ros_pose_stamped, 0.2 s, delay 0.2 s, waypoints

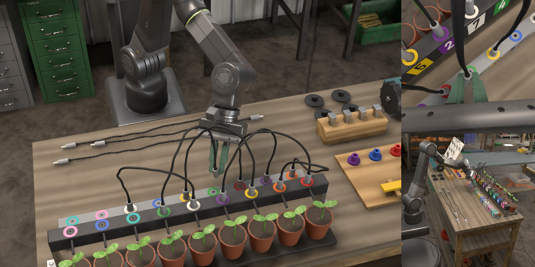R 642 81 105, 47 -28 -84, -57 -82 -4, 13. Base. Camera 1504 -178 1056, -71 18 -68, 26 97 -1
pose: {position: {x: 0.6422, y: 0.0814, z: 0.1054}, orientation: {x: 0.913, y: -0.290, z: 0.279, w: 0.067}}
gripper: {position: 0.0126}
base: {forward: 0.0000, left: 0.0000, turn_left: 0.000}

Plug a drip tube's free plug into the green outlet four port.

pose: {position: {x: 0.6542, y: 0.0725, z: 0.0841}, orientation: {x: 0.901, y: -0.244, z: 0.346, w: 0.094}}
gripper: {position: 0.0002}
base: {forward: -0.0004, left: -0.0003, turn_left: 0.000}
